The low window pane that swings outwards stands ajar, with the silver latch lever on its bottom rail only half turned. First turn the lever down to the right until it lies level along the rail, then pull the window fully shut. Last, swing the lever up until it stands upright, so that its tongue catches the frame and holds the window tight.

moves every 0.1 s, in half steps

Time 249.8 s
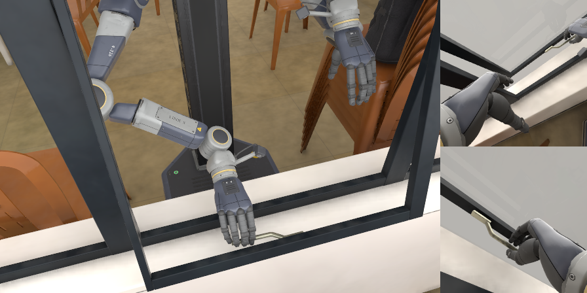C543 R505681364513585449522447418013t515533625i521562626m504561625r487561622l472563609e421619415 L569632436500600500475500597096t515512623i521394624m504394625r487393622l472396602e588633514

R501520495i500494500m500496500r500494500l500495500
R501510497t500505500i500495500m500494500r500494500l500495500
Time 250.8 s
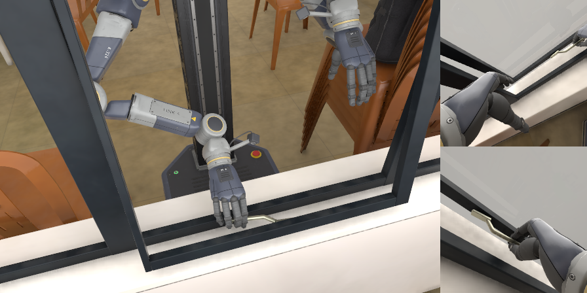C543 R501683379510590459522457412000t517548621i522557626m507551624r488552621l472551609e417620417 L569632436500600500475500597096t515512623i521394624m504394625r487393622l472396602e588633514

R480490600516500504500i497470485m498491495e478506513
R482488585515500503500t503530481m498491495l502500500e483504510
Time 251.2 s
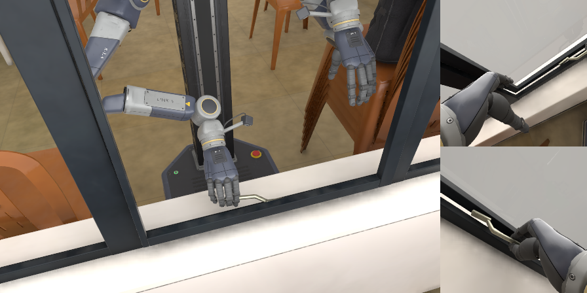C543 R497683393508594468524467409000t516549621i521557626m505550624r488552621l473551609e412620419 L569632436500600500475500597096t515512623i521394624m504394625r487393622l472396602e588633514

R492488546505500501500t503529482i497469484m500492496r500495498
R495490538505500501500t505531479i498473487r500496498l501500500
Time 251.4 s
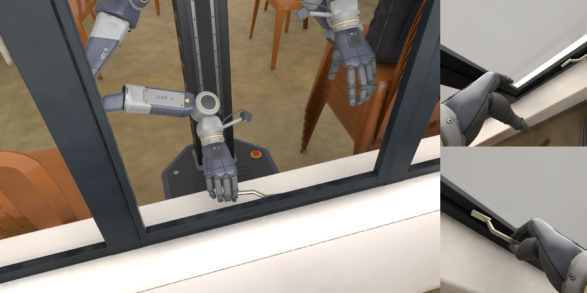C543 R496683396507595470523469408000t516549621i522557626m504550624r488553621l472551609e412621420 L569632436500600500475500597096t515512623i521394624m504394625r487393622l472396602e588633514

R496492533
R497494527
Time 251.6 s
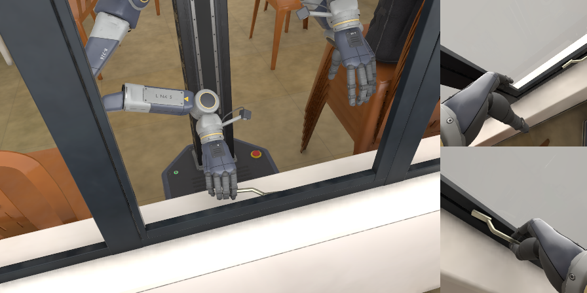C543 R496683398507595471524470408000t516550621i521558626m503550624r487553621l472551609e411621420 L569632436500600500475500597096t515512623i521394624m504394625r487393622l472396602e588633514

R498494524502500499500
hold
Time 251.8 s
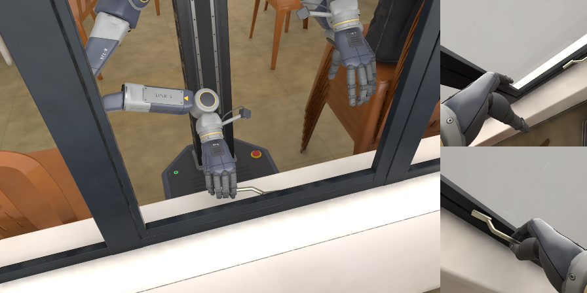C543 R496682399507596472523471407000t516550620i521558626m503550624r487553621l472551609e411621421 L569632436500600500475500597096t515512623i521394624m504394625r487393622l472396602e588633514

hold
R500496516500498500500
R499496519
R499496522
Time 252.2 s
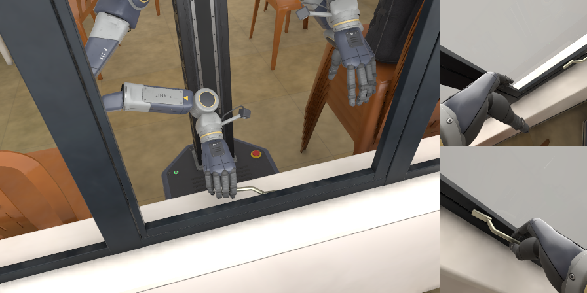C543 R495683399507596472524471407000t516550620i521559626m503550624r487553621l472551609e411621421 L569632436500600500475500597096t515512623i521394624m504394625r487393622l472396602e588633514

R497496523502500499500
R499494522
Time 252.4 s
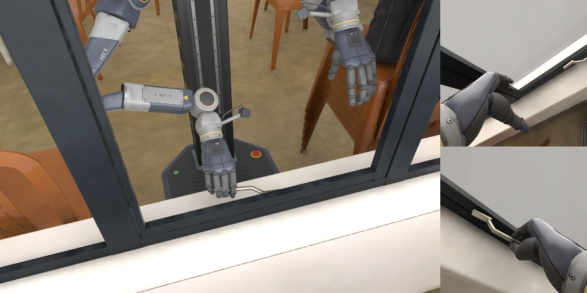C543 R495682399507596472524471407000t516551620i521559626m503551624r487554621l472551609e411621421 L569632436500600500475500597096t515512623i521394624m504394625r487393622l472396602e588633514

R499494522
hold
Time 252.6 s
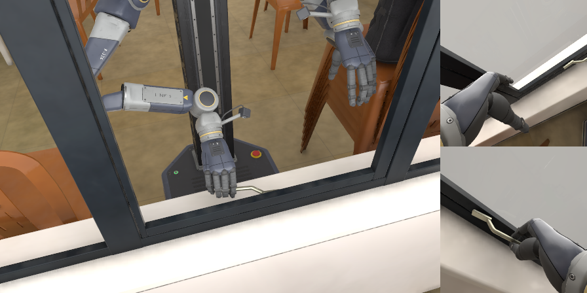C543 R495682399507596472524472407000t516551620i521559626m503551624r487554621l473551609e411621421 L569632436500600500475500597096t515512623i521394624m504394625r487393622l472396602e588633514

hold
R503488517496498509500
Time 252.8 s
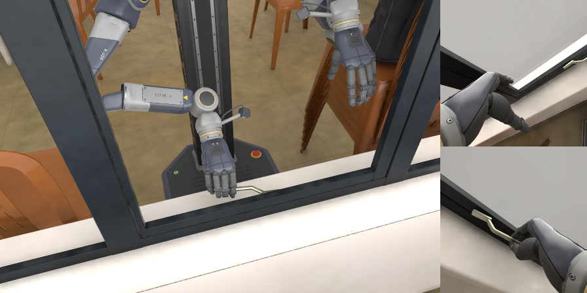C543 R495682399506596472524472407000t516551620i521559626m503551624r487554621l473551609e411621421 L569632436500600500475500597096t515512623i521394624m504394625r487393622l472396602e588633514

R505482513490498518500
R507476512487498521500e543504486
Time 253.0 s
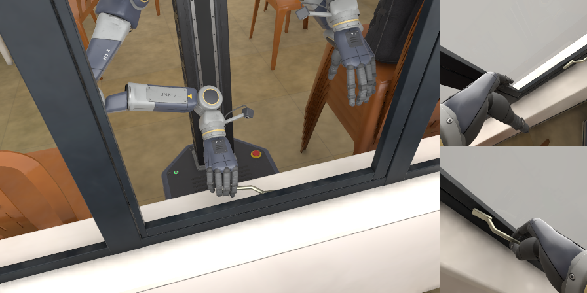C543 R495681399499595469527470408000t516551620i521559626m503551624r487554621l472551609e414622420 L569632436500600500475500597096t515512623i521394624m504394625r487393622l472396602e588633514

R508472514485498525500e549504485
R511470515482498529500e555506486
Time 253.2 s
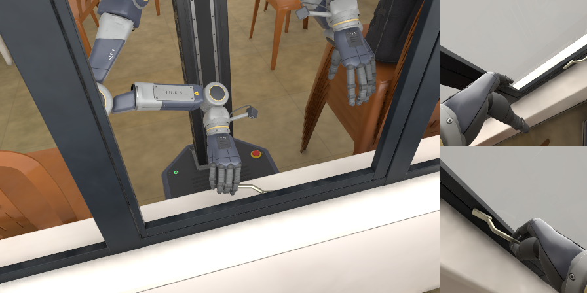C543 R496679399490593463530468410000t516551620i521559626m503550624r487553621l472551609e419622418 L569632436500600500475500597096t515512623i521394624m504394625r487393622l472396602e588633514

R513470513481496530500e560506488
R515470514482496532500e563504489
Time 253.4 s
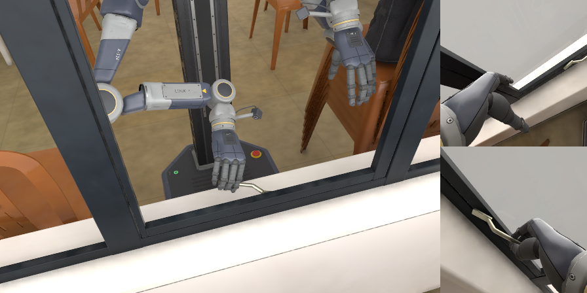C543 R496676399480588458535466413000t516551620i521558626m503550624r487553621l472551609e424622417 L569632436500600500475500597096t515512623i521394624m504394625r487393622l472396602e588633514

R516468516482496532500e564502490
R518470515482494532500e565498492
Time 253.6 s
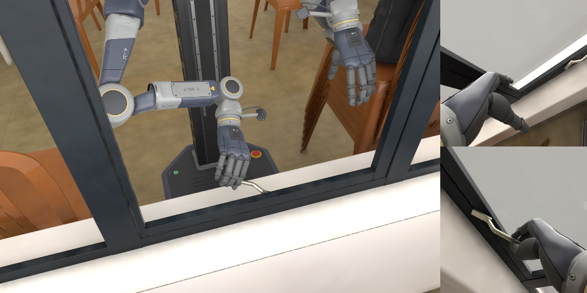C543 R498674399470582452540465415000t516551620i521558626m503550624r487553621l472551609e431623416 L569632436500600500475500597096t515512623i521394624m504394625r487393622l472396602e588633514

R521472516482494532500e565496492
R522472517482492532500
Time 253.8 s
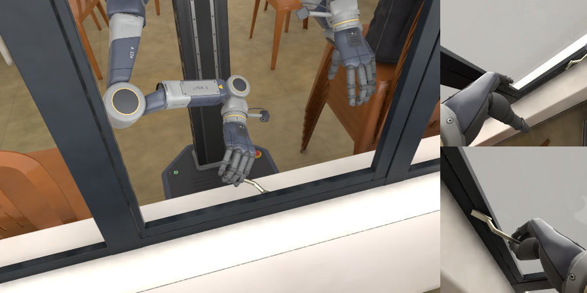C543 R499671399462575446546465418000t516551620i521558626m503550624r487553621l472551609e437622415 L569632436500600500475500597096t515512623i521394624m504394625r487393622l472396602e588633514

R524476516482492532500
R526478517482492532500
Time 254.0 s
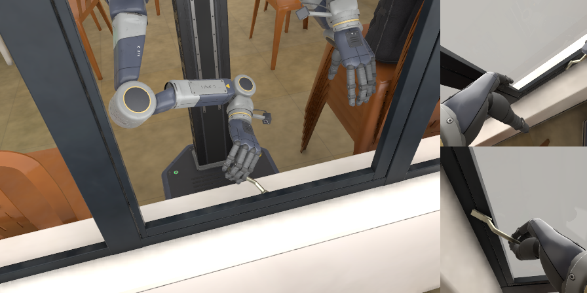C543 R501669400454567441552466421000t516551620i521558626m503550624r487553621l472551609e443621415 L569632436500600500475500597096t515512623i521394624m504394625r487393622l472396602e588633514

R527478519484490532500
R529480518484490532500e538520522
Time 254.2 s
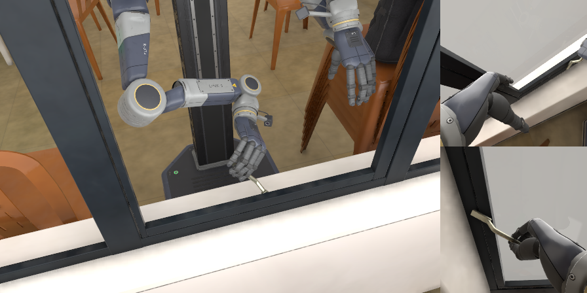C543 R502667400450560438557468424000t516551620i521558626m503550624r487553621l472551609e449621415 L569632436500600500475500597096t515512623i521394624m504394625r487393622l472396602e588633514

R529482518484490532500e522540538
R529486518485490534500e521536536
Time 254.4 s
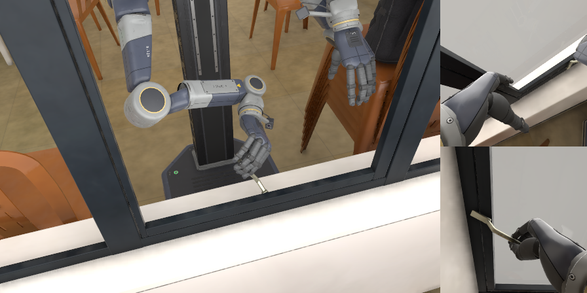C543 R505665401444548432564473428000t516551620i521558626m503550624r487553621l472551609e451625418 L569632436500600500475500597096t515512623i521394624m504394625r487393622l472396602e588633514

R530488519485488534500e529524529
R532490518484488532500e532514523
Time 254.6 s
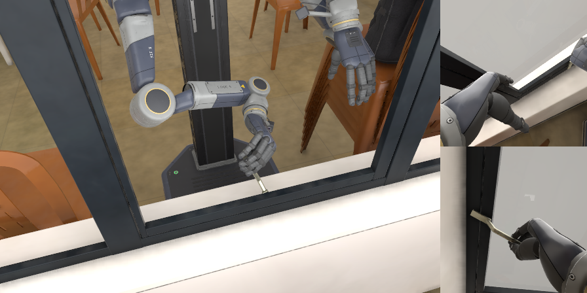C543 R507663401441537428569477431000t516551620i521558626m503550623r487553621l472551609e453628421 L569632436500600500475500597096t515512623i521394624m504394625r487393622l472396602e588633514

R532492518487488533500e536506518
R533494520487488533500e538500513
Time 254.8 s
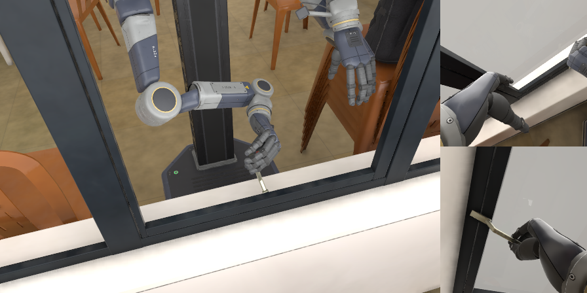C543 R510662401439526425573483434000t516551620i521558626m503549623r487553621l472551609e456628423 L569632436500600500475500597096t515512623i521394624m504394625r487393622l472396602e588633514

R534496519487486533500e535502516
R534500519488486535500e527508522
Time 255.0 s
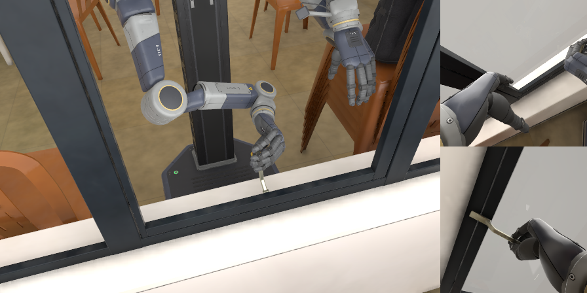C543 R513661402439515422578490438000t516551620i521557626m503549623r487553621l472551609e459628424 L569632436500600500475500597096t515512623i521394624m504394625r487393622l472396602e588633514

R533502520490488534500e522512522
R529504518492488530500e515514521
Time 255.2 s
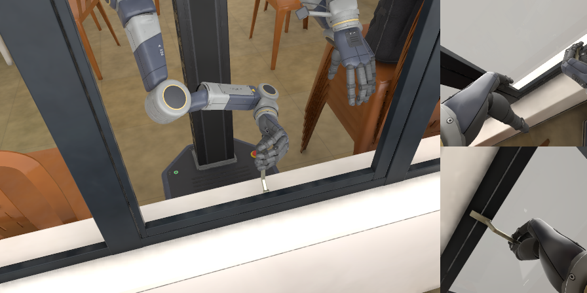C543 R514661402440505420580497439000t516550621i521557626m503549623r487553621l471551609e461629426 L569632436500600500475500597096t515512623i521394624m504394625r487393622l472396602e588633514

R527506519495488526500e510514522
R530506519496488521500e512512521
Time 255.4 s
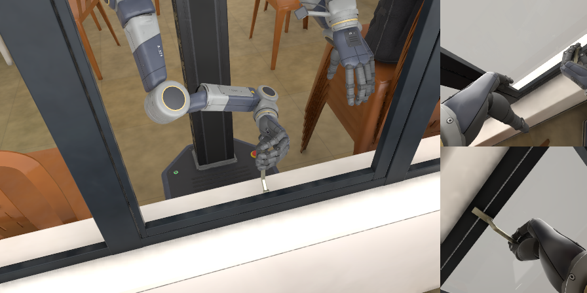C543 R515661402441498419581503441000t516549621i521556626m503549623r487553621l470551609e461631428 L568632436500600500475500597096t515512623i521394624m504394625r487393622l472396602e588633514

R531506521497488515500e513510518 L504500502
R532506523499490510500
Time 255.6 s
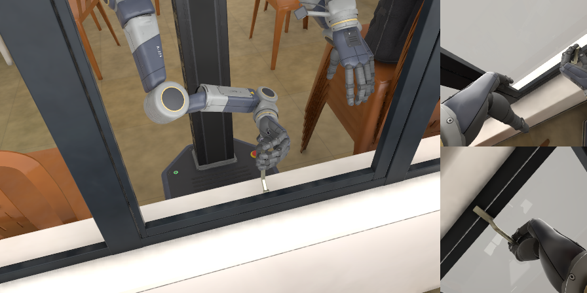C543 R515661402442495419581506442000t516547621i520555625m503548624r487553621l470551609e460632429 L568632436500600500475500597096t515512623i521394624m504394625r487393622l472396602e587633514

hold
hold
hold
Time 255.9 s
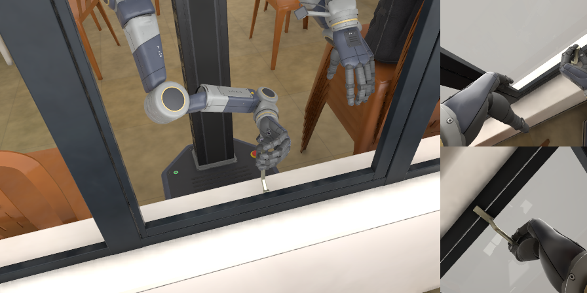C543 R515661402442495418581506442000t516546622i520554625m503548624r487553621l470551609e460632429 L568632436500600500475500597096t515512623i521394624m504394625r487393622l472396602e588633514

R519504517500492496500
R512502512501492490500t504527485i499482492m501495497r501496499l502500500e488512507
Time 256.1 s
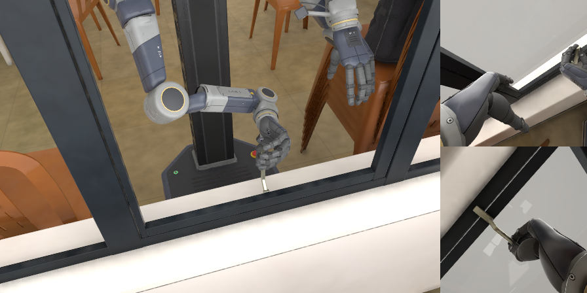C543 R515661402443496418582505443000t516546622i520554625m503548624r487553621l470552609e460632429 L568632436500600500475500597096t515512623i521394624m504394625r487393622l472396602e588633514

R508502509501496490500t501510496i500494498m500498499r500499500l501500500e484516512
R508504509502496492500t500499500i499501500m500501500r500501500l501500500e489514513
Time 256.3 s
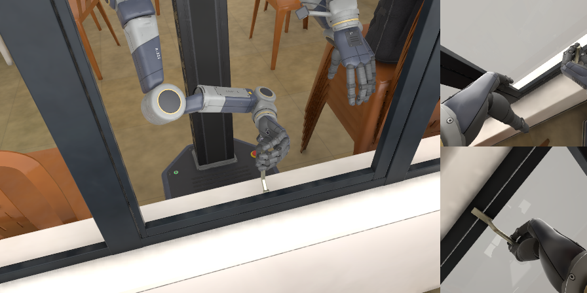C543 R515661402444498417583502444000t516545622i523554625m503548624r488553622l469552609e457634429 L569632436500600500475500597096t515512623i521394624m504394625r487393622l472396602e588633514

R509504511501496495500t500498500i498502500m500502500r500503500l500501500e496510514 L501500502
R508502514t501498500i499503500m500503500r500504500l501503500e500510516 L499500503
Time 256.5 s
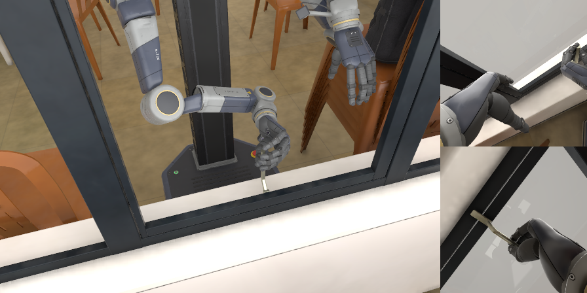C543 R516662402445500417583500445000t515542623i521556626m503551625r487555622l468552609e456635431 L569632436500600500475500597096t515512623i521394624m504394625r487393622l472396602e588633514

R510498522t501498499i499504499m500503499r500504500l501503500e503514521 L497498502
R512494532501500497500t500488500i499512499m500511500r500508499l504516500e506518529
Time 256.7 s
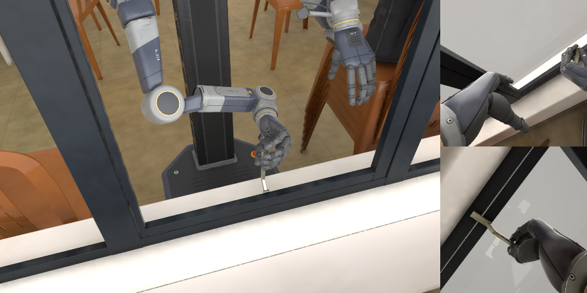C543 R517662403445500417583500445004t516539623i521559626m503556626r487559622l469555609e456636433 L569632436500600500475500597096t515512623i521394624m504394625r487393622l472396602e588633514

R513484553502500492500t500476500i500520499m500521498r499520499l502521500e504524539
R506470569502500487500t499468500i500528498m502530496r500525498l504522501e499528545
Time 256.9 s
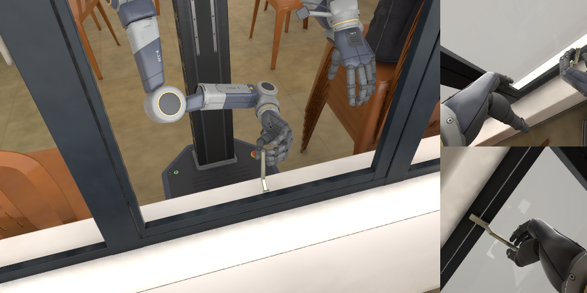C543 R519660409445503417583499445024t516529623i520569625m503566625r487567622l471568609e457639437 L569632436500600500475500597096t515512623i521394624m504394625r487393622l472396602e588633513

R491454568505498476500t500471501i501526500m502529499r501524500l500524499e480532549 L499498503
R477442560507500468500t500475500i501523500m501525500r501521500l500524495e462534555
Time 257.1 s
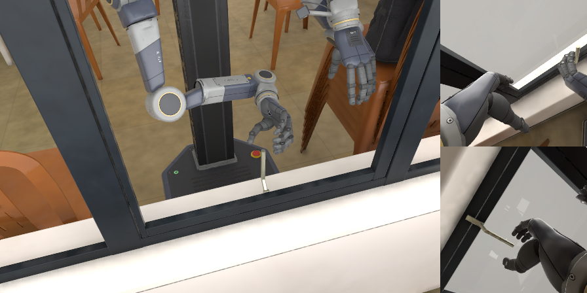C543 R519657415445506417583495445056t515512624i520584624m503583624r487581621l472579610e455642442 L569632437500600500475500597096t515512623i521394624m504394625r487393622l472396602e588633513

R468440544508502465500t500480499i501517500m500517501r500522501l501519494e457530558
R466444534508500465500m500511501r500516500l501513494e456526556
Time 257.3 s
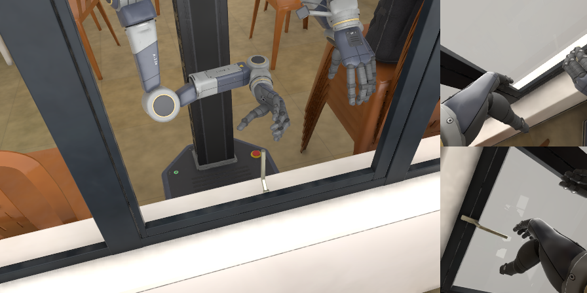C543 R515650422447519417581484444093t515493624i521602625m504601625r487599622l471597606e450646449 L569632436500600500475500597096t515512623i521394624m504394625r487393622l472396602e588633514

R469452523506500471500e462520550
R475460512505500476500l500503498e470516543 L498500501
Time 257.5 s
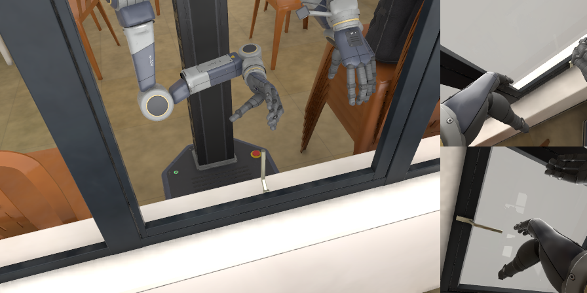C543 R512645424450528418579476444096t515488623i521606624m504606625r487606622l472603603e445648454 L569632436500600500475500597096t515512623i521394624m504394625r487393622l472396602e588633514

R481470507503500482500e478510534
R486480504503502485500e486506524
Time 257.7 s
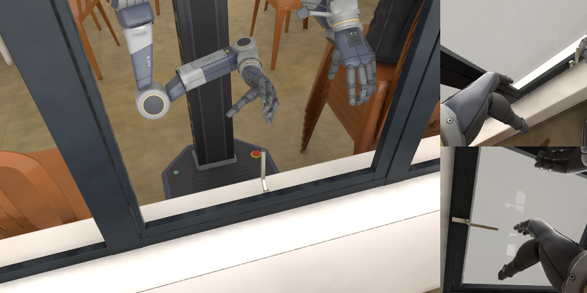C543 R510641425452533418577471443096t515488623i521605624m504606625r488607622l473602604e443649458 L569632436500600500475500597096t515512623i521394624m504394625r487393622l472396602e588633514

R492490502
hold
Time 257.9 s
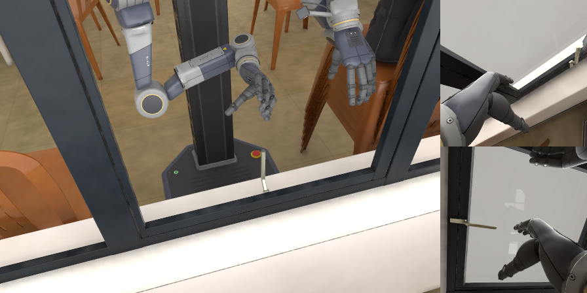C543 R509640425453535419576469442096t515488623i521605624m504606625r488607622l473601604e442650460 L569632436500600500475500597096t515512623i521394624m504394625r487393622l472396602e588633514

hold
hold
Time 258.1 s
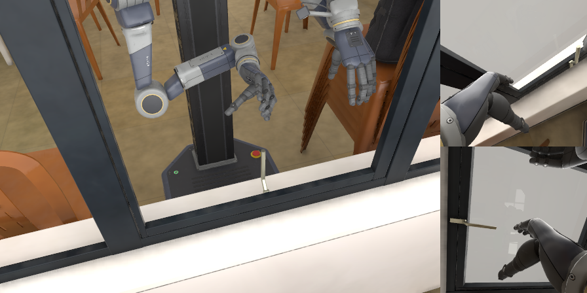C543 R509640425453535419576469442096t515488623i521605624m504606625r488607622l473601604e442650460 L569632436500600500475500597096t515512623i521394624m504394625r487393622l472396602e588633514

hold
hold
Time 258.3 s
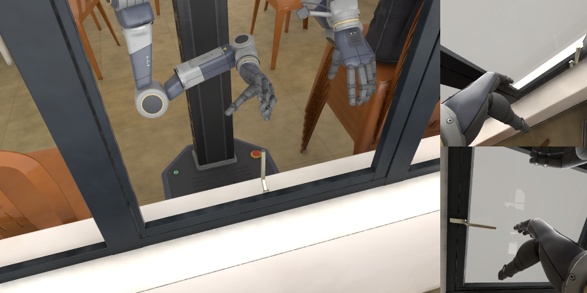C543 R509640425453535419576469442096t515488623i521605624m504606625r488607622l473601604e442650460 L569632436500600500475500597096t515512623i521394624m504394625r487393622l472396602e588633514

hold
hold
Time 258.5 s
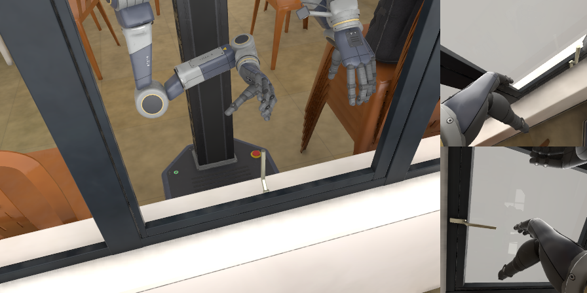C543 R509640425453535419576469442096t515488623i521605624m504606625r488607622l473601604e442650460 L569632436500600500475500597096t515512623i521394624m504394625r487393622l472396602e588633514

hold
hold
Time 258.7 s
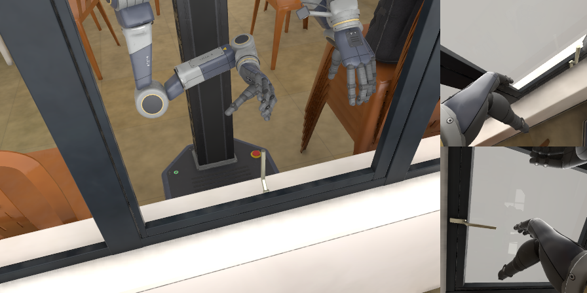C543 R509640425453535419576469443096t515488623i521605624m504606625r488607622l473601604e442650460 L569632436500600500475500597096t515512623i521394624m504394625r487393622l472396602e588633514

done
